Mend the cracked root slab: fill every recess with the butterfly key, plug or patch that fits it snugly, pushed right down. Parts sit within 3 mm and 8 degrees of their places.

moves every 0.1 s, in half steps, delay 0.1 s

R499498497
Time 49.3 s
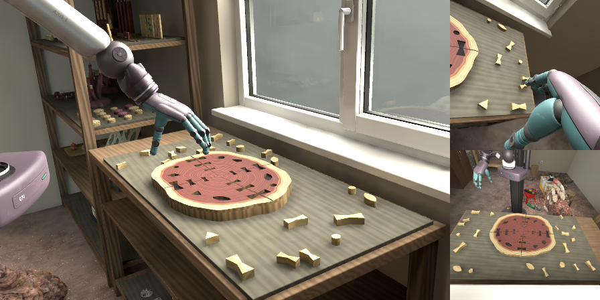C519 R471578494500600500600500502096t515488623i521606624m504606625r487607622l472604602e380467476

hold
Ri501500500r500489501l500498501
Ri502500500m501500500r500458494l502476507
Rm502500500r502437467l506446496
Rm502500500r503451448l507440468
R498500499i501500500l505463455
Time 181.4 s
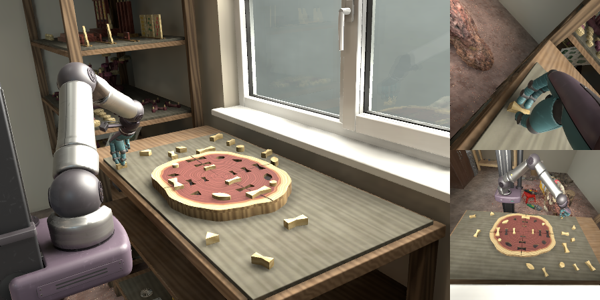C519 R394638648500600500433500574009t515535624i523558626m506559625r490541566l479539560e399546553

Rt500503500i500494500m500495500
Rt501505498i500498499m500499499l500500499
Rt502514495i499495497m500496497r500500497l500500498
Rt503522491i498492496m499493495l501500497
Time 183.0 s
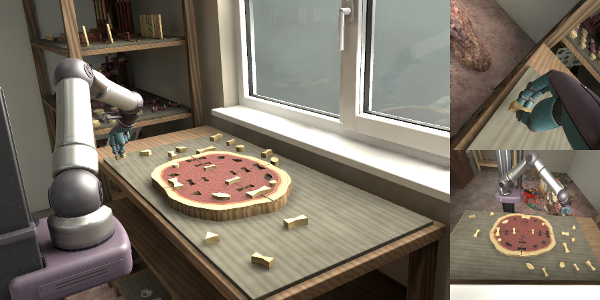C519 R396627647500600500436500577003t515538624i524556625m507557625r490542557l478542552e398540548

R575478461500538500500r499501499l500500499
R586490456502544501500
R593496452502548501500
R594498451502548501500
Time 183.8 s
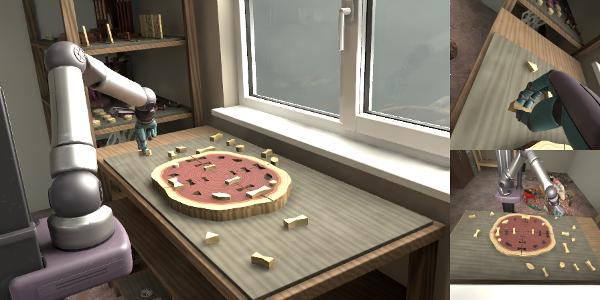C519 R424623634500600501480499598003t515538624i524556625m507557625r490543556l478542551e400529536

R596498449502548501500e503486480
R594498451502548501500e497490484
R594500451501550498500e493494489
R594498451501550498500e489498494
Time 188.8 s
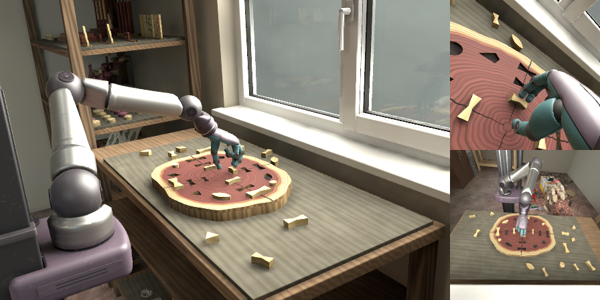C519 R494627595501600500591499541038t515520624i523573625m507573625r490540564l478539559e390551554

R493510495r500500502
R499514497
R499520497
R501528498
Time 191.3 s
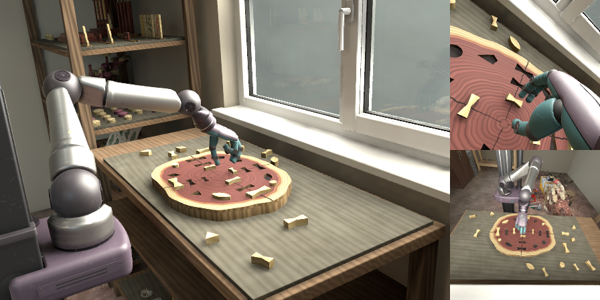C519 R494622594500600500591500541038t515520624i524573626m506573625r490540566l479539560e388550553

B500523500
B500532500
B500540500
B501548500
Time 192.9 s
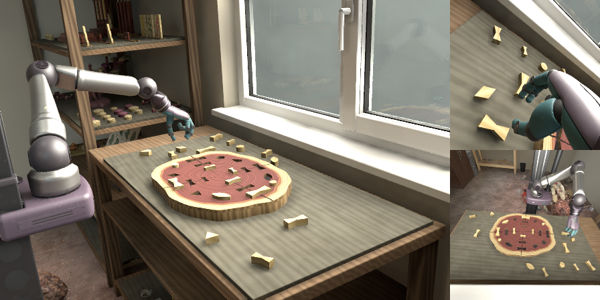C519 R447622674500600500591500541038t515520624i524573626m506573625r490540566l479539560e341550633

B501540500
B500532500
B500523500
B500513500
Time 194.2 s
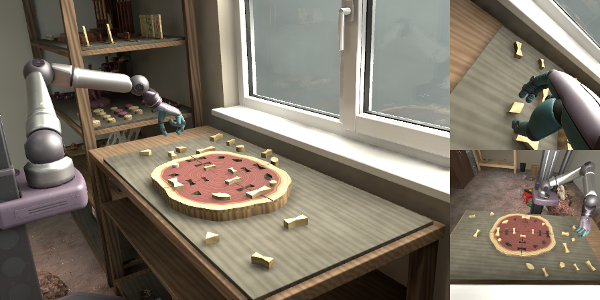C519 R439622687500600500591500541038t515520624i524573626m506573625r490540566l479539560e333550647

R499488497
R499486497t500499500
R499488497
R499490497
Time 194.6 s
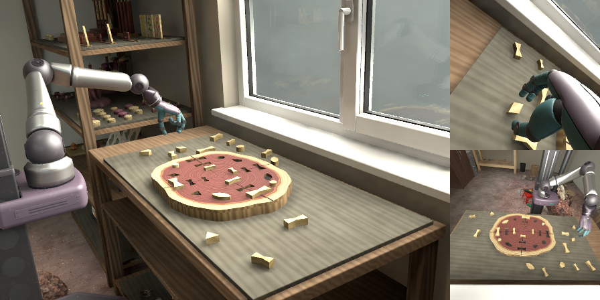C519 R439621687500600500591500541042t515518624i524575626m506576625r490540566l479539560e333550646

hold
hold
hold
R501498498
Re507484492
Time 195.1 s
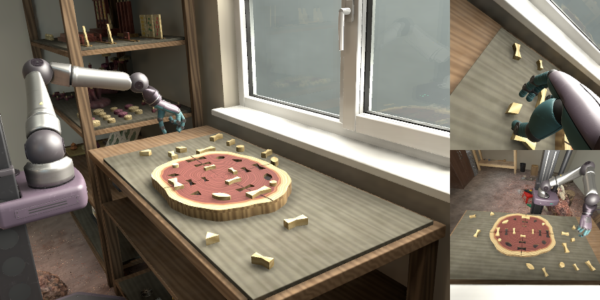C519 R439620687500600500591500541042t515518624i524575626m506576625r490540566l479539560e333550646

Re512472483
Re516468480
hold
R499498497
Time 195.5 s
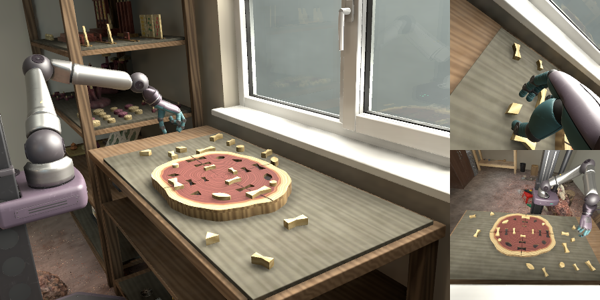C519 R439620687500600500591500541042t515518624i524575626m506576625r490540566l479539560e335546644

hold
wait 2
R501498498
R506498502501498498500
R513500511503496497500
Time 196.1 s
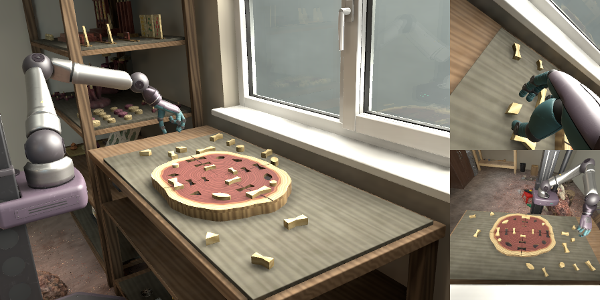C519 R439620688500600500591500541042t515518624i524575626m506576625r490540566l479539560e335545643

R524500521505492493500
R538502530508488490500
R552500540509484486500
R567500545512484483500e556504516
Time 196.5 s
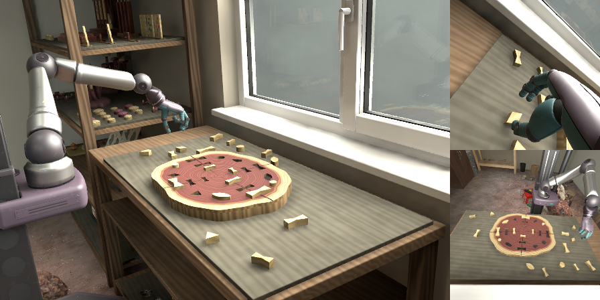C519 R444620692504600503589495546042t515518624i524575626m506576625r490540566l479539560e338545644

R580498550514484479500e566508517
R595496549515484476500e577510517
R609492545515488469500e589506512
R623488535516494467500
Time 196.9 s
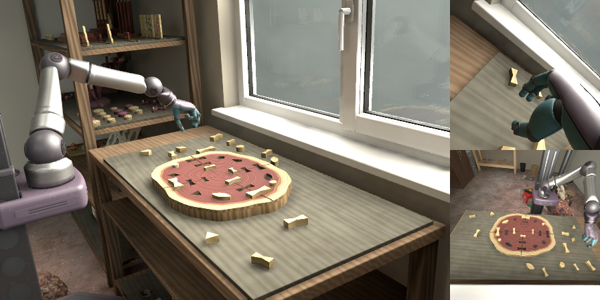C519 R460620701516598512582480554042t515518624i524575626m506576625r490540566l479539560e352546648

R637484521515500465500
R650480502513508464500e615506492
R662480481510516465500e623506482
R666478457507526469500e626506473
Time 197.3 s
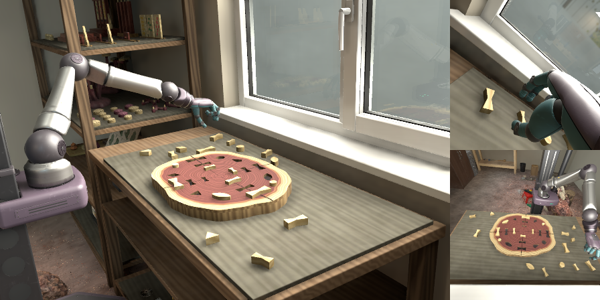C519 R480618705533593518578463551042t515518624i524575626m506576625r490540566l479539560e365547648

R667480430503534473500
R663484405500542481500e626510456
R656490383497546490500e622512448
R644500364494550500500e619514440
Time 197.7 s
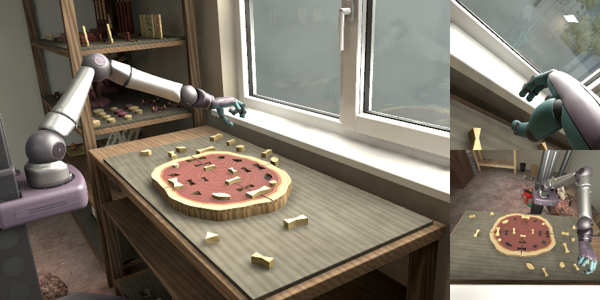C519 R508615694548587512579451536042t515518624i524575626m506576625r490540566l479539560e386548643

R626510347492550512500e613512432
R604516346493546521500e603512426
R581518348494540528500e594510421
R563520357498532535500e585510416
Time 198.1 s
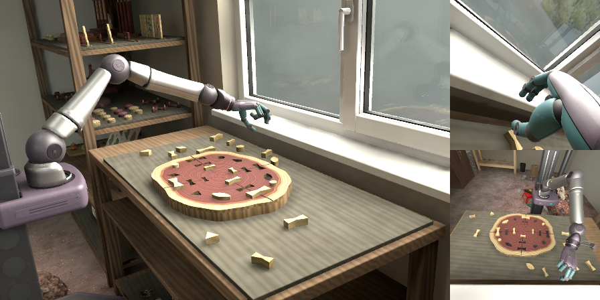C519 R528617670544590495589457514042t515518624i524575626m506576625r490540566l479539560e404549633

R546518370501526539500e577510415
R533514384505518540500e565508417
R521508399508512537500e556508420
R514502414509506535500e548508426
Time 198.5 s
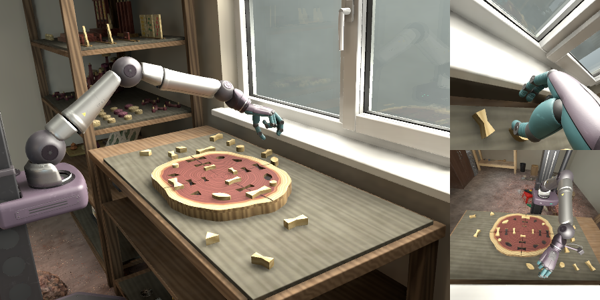C519 R536621649523597491597477500042t515518624i524575626m506576625r490540566l479539560e417551619

R506498428510502531500e539508433
R504494442512500526500e531508443
R502492454512498521500e523506453
R501492466510498514500e516506466
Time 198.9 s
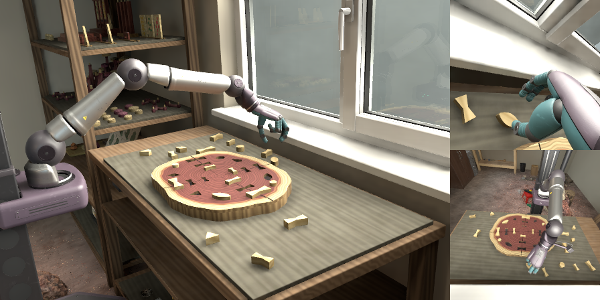C519 R537621637504600497600496498042t515518624i524575626m506576625r490540566l479539560e425551606

R499492478507496509500
hold
hold
hold
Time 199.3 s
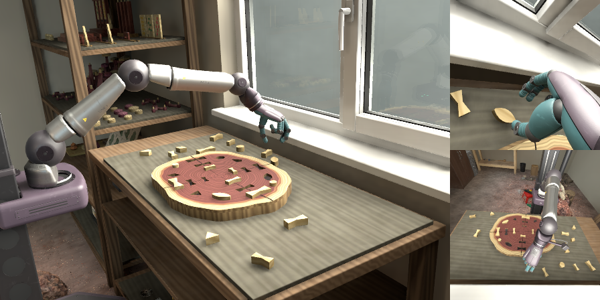C519 R537620635500600500600500499042t515518624i524575626m506576625r490540566l479539560e426552603

R499498497
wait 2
R498508499
R498520499
R498538499499502502500
R498550499
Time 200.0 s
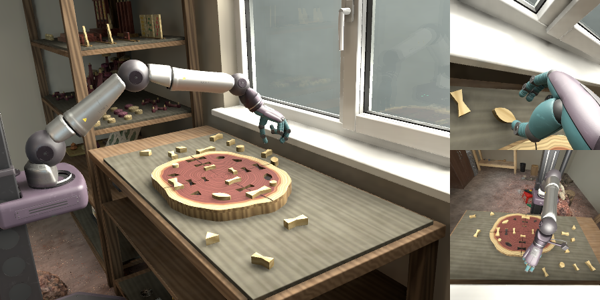C519 R537622635500600500600500499042t515518624i524575626m506576625r490540566l479539560e427552603

R498554499
R496548499
R496536499
R498522499
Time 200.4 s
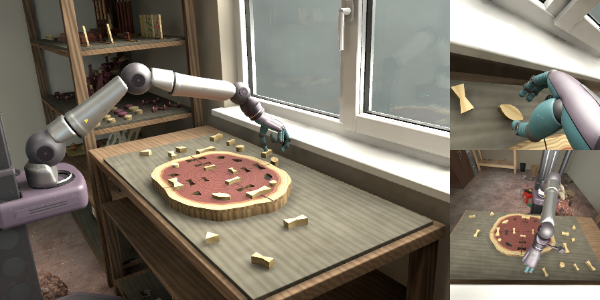C519 R537629635499600500600501499042t515518624i524575626m506576625r490540566l479539560e428554604

R498512499
hold
R499500497
hold
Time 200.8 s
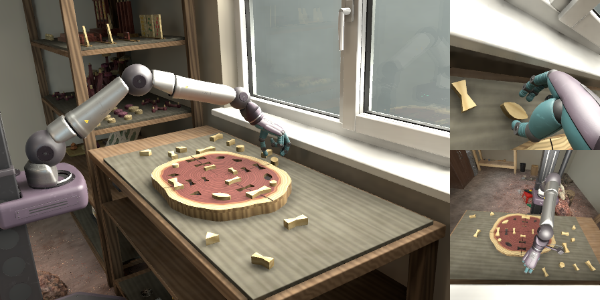C519 R536633635499600500600501499042t515518624i524575626m506576625r490540566l479539560e428555604

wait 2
R498510499t500505500i500494500m500495500
R499520497
R499530497t500505500i500494500m500495500
R499532497t500504500i500494500m500495500
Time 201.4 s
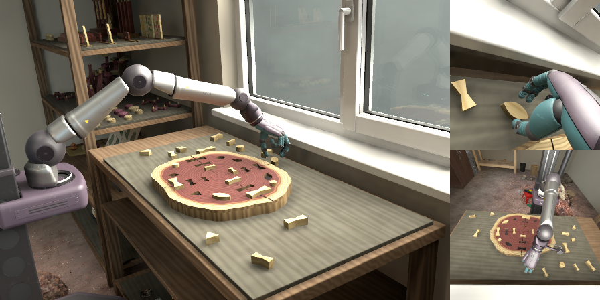C519 R536634635499600500600501499035t515522624i524571626m506572625r490540566l479539560e429556605

R499526497t500504500i500494500m500495500
R498518499t500504500i499493500m500495500
Rt500504500i499493500m500495500
Rt500499500i500499499m500495500
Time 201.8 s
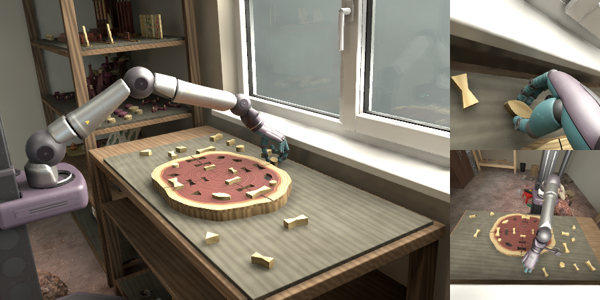C519 R537639634499600500600501498024t515526624i524564626m506566626r490540566l479539560e429558605

Rt500501500i500496499m500499500
Rt501511498i499493498m500497498r500500499l500500499
Rt502520495i498490497m500494497r500500497l501500497
Rt502524492i498488496m500491496
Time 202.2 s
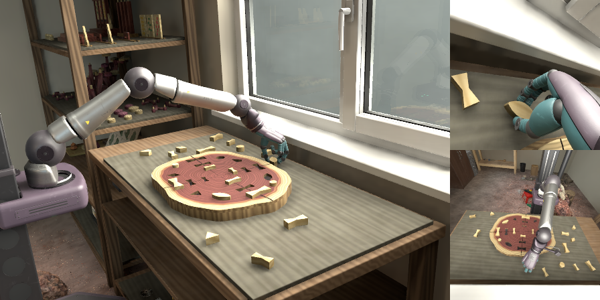C519 R536639634499600500600501498022t515525625i524562626m506564625r490540566l478539559e429558605

Rt502523493r500500497l501501497
Ri498487496m499490496r500500497
Rl500500498
Rt503523493r500500497l500500498
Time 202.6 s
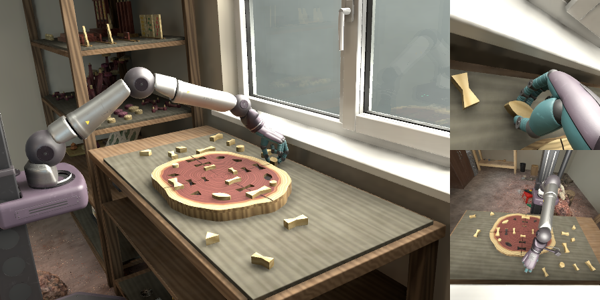C519 R536639634499600500600501498020t515527624i524561626m507563625r490540562l479540556e429558605

R499486497
R499462497r500501497l500501498
R498438493
R495420485
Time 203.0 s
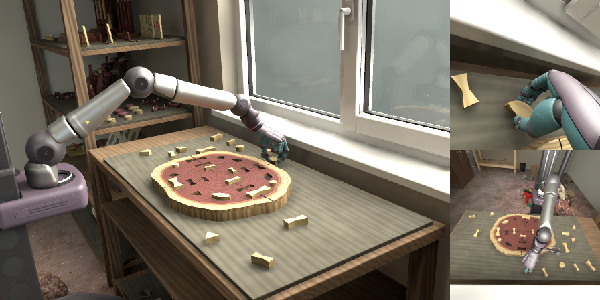C519 R536638634499600500600501499020t515527624i524561626m506563625r490540559l479540553e429557605

R491424467r500501499l500501498
R488440445498502499500
R483460416500504500500
R477478390500506500500r499501499
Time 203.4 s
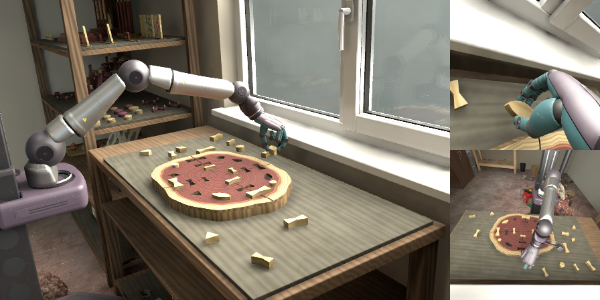C519 R536626630500600500600500498020t515527624i524561626m506563625r490541557l478542551e426551602

R473490372500506500500
R470496362500508500500
R470500362
R470502368500506500500
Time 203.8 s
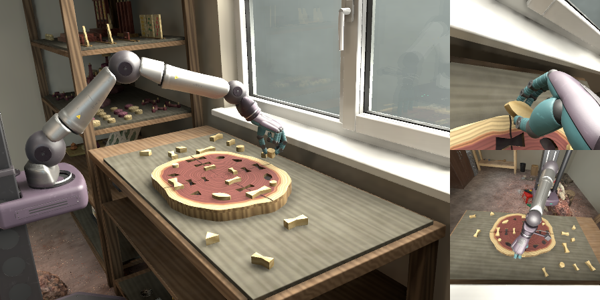C519 R532623611500600500600500495020t515527624i524561626m506563625r490542556l478542551e422543593

R474506382500506500500
R477512403500506500500
R484518426
R488522451
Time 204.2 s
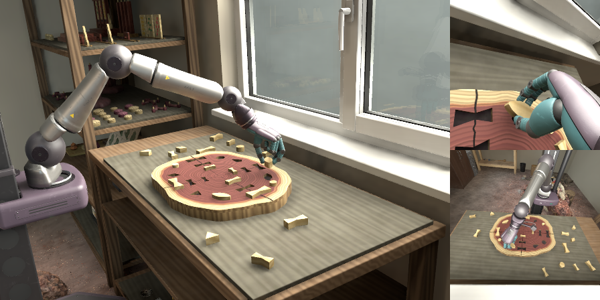C519 R528624591500600500600500491020t515527624i524561626m506563625r490542556l478542551e419538583

R493520472500502500500
R496516486
R498510495
hold
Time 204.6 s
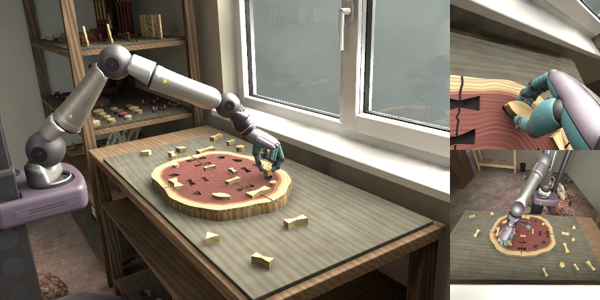C519 R527628585500600500600500490020t515527624i524561626m506563625r490542556l478542551e419538580

R498502499
R498500499
hold
hold
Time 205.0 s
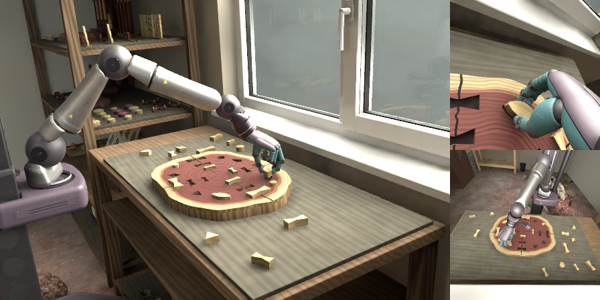C519 R527629585500600500599500490020t515527624i524561626m506563625r490542556l478542551e420538580

hold
hold
R497498501t504523493m500491497r500501500
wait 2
R497502501503498499500
R497506501505498498500
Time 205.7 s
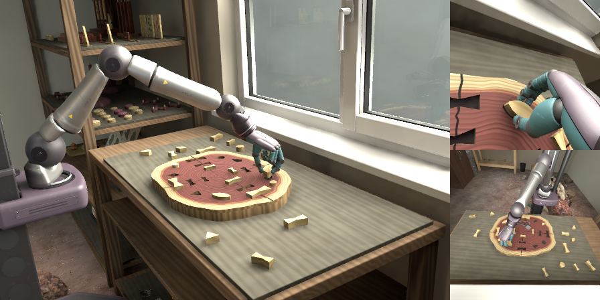C519 R527629585500600500599500490020t515527624i524562626m506563625r490543556l478542551e420538580

R498510499
R498514499
R498518499
R498520499
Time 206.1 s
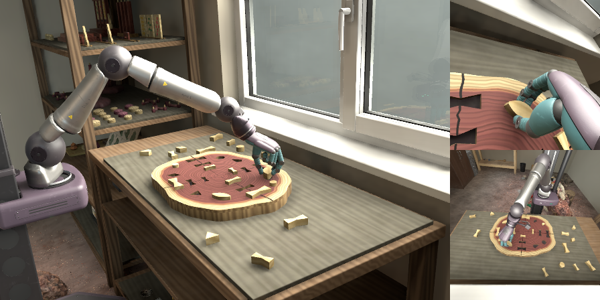C519 R527630585501600502600500491020t515527624i524562626m506563625r490543556l478542551e420538579

R498520499
hold
hold
hold
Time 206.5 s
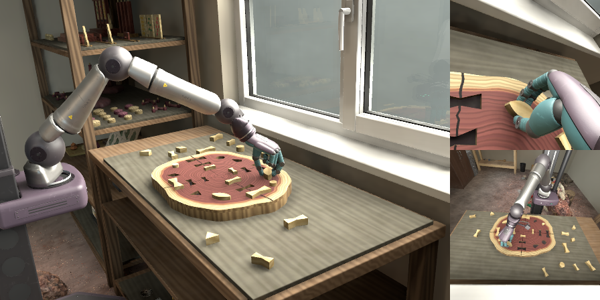C519 R527631585501600502600499491020t515527624i524561626m506563625r490543556l478542551e421539579

hold
R496498501
R496486499
hold
hold
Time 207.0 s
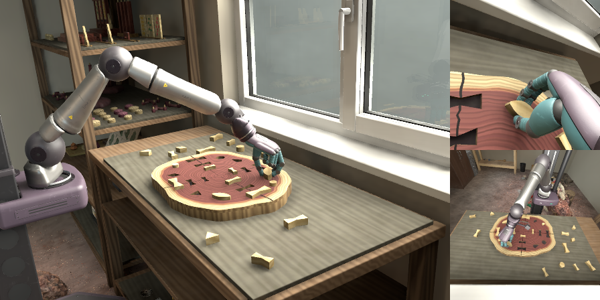C519 R527631585501600502600499491020t515527624i524561626m506563625r490543556l478542551e420539579

R497490501
hold
hold
hold
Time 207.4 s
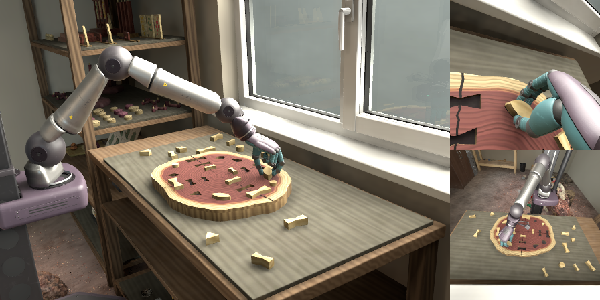C519 R527630585501600502600500491020t515527624i524562626m506564626r490543556l478542551e420538579

hold
hold
hold
R498500499492498499500
R498500499486496497500
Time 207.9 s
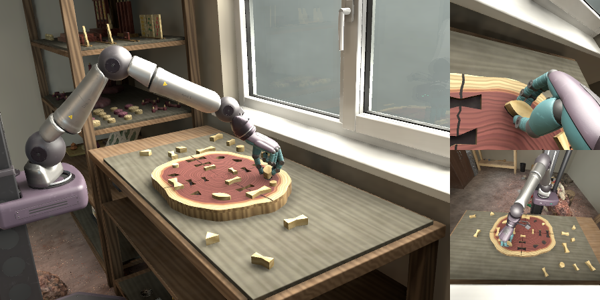C519 R527630585501600502600499491020t516527625i524562626m506563626r490543556l478542551e420538579

R498502499
R498502499492498499500
R499506497
R498510499
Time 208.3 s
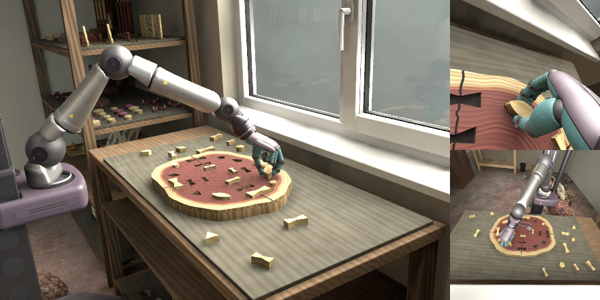C519 R527630585502600496600498493020t516527625i524562626m506563626r490543556l478542551e420538582

R498516499
R497520501
R498520499
hold
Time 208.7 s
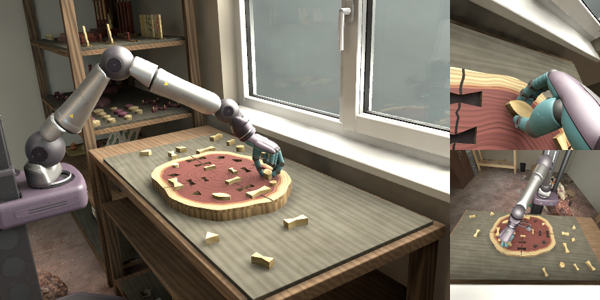C519 R527632585502600496600498493020t516527624i524561626m506563625r490543556l478542551e421539582

hold
hold
R496508499t501512497i499493498m500495498
R496500499t500501500i500499500m500499500
R496498499t500498500i500502500m500502500
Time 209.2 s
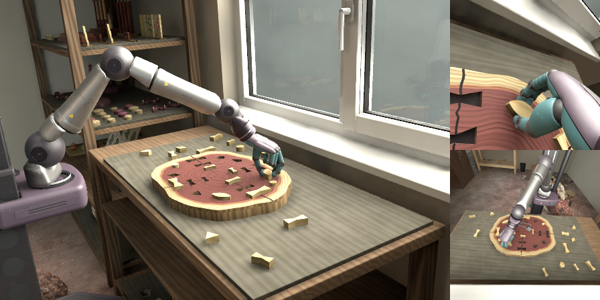C519 R527632585502600496600498493021t516526624i524562626m507563625r490543556l478542551e421539582

R496494499t500496500i500504500m500504500
R496480499t500492499i500513499m500509499r500499502l500499501
R494464500i500513499m500508500r500499504l501497503
R481462500503500499500t500498500i499507499r500499503l500499504
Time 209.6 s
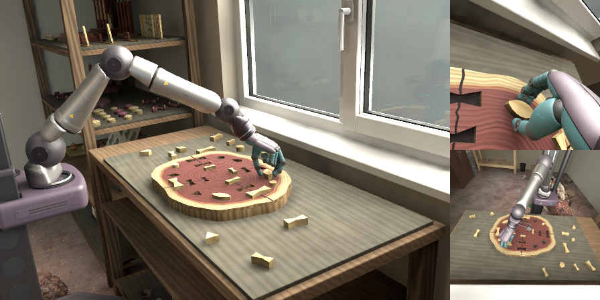C519 R527630585501600496600498493035t516520624i524571626m507570625r490542557l478541551e420539582

R466470501506500502500i499500500r500499506l500499503
R458484500508500503500t499502500l500501504
R462496499508500503500r500499505l501499504
R475506500r500500502l501499504
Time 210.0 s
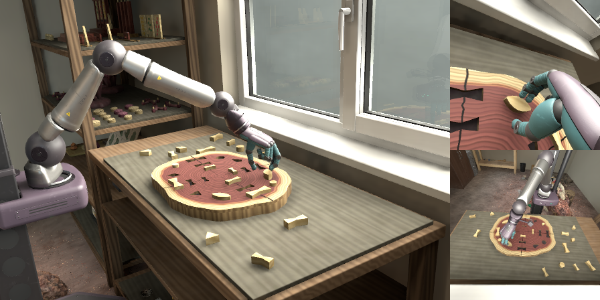C519 R522626585501600498600499492038t515520624i523573625m507573625r490541564l478540557e416534581

R485510499t500501500r500500502
R494518500
R496524499
R498534499
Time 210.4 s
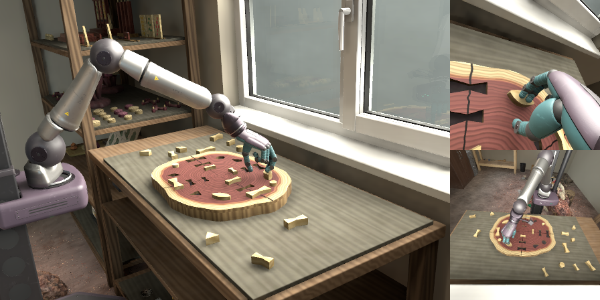C519 R520628585500600500600500493037t515521624i523573625m507573625r490540566l479539560e415533580

R498542499
R498538499
hold
R494532500i501502501
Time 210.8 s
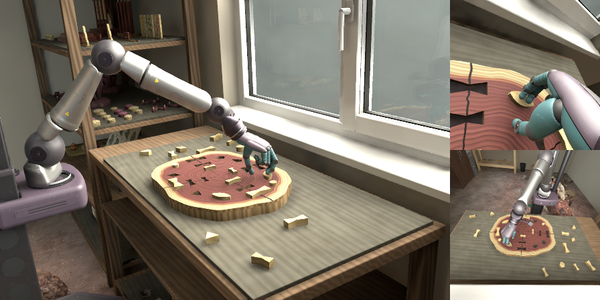C519 R521630585503600500600497493035t515521624i523571624m506571624r490540566l479539560e416534580

Ri501503501
Rm500504502
Ri501504502
R494520500t500505500i501499501m500498501
R494498500i500498501
R494484506t500502500i500501501m500500501
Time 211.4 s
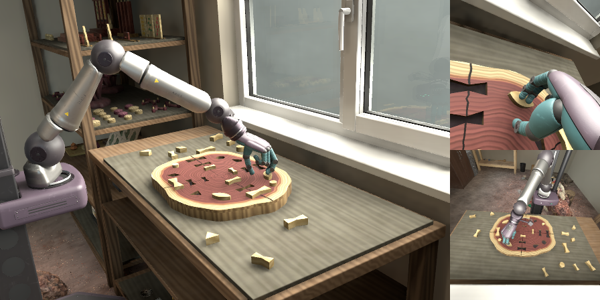C519 R521630585504600500600496492033t515522624i523570625m507570624r490540566l479539560e416534580

R495478515502504507500t501508498i500496499m500496499r500500498l500501498
R501474534503508503500t501515496i499491498m499492498r500500497l501500497
R508478556506512500500t502519495i499490498m499490497r500500497l501500497
R512486581507518498500t499494502i500504501m500502501r500500502l500500502e505508557
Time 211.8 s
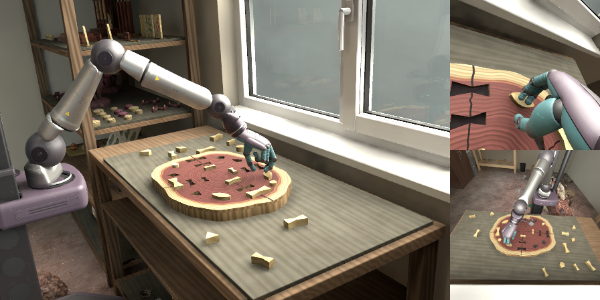C519 R520627587500600501600500491019t516532622i523566624m506566624r490541565l479539558e415533581

R517494608509522499500t499487504i501505502r500500502l500500502
R519496626511528498500r500500502
R520498636512530496500l500500501
R521500639512530496500
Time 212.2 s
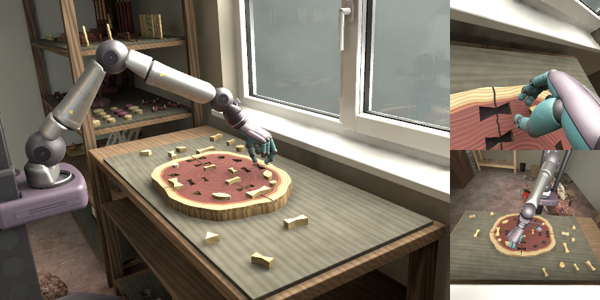C519 R523626602501600506598500479025t515527624i524568626m506567625r490540566l479539559e416535592

R520500641512530496500
R520500641513530494500
R520498641513530494500
R520500636513530494500
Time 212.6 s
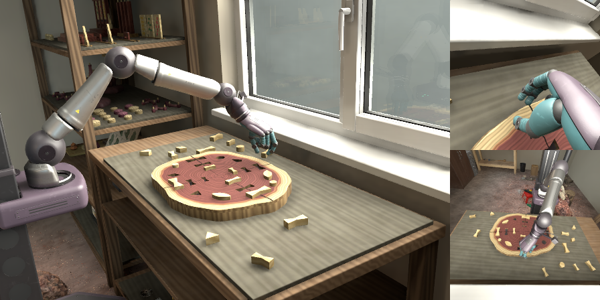C519 R527626626505599512593500463027t515526625i524568626m506568625r490540566l479539560e417542608

R518504629511528493500
R516510616511524493500
R512518598508520494500
R509524571506516496500
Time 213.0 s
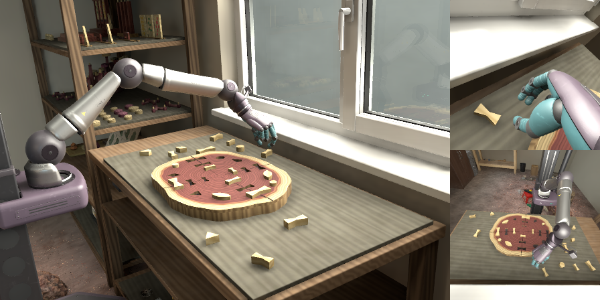C519 R530627647510598517586500448027t515526625i524568626m506568625r490540566l479539560e418553621

R506528549505510498500
R503526527503506497500
R502522511
R499514504
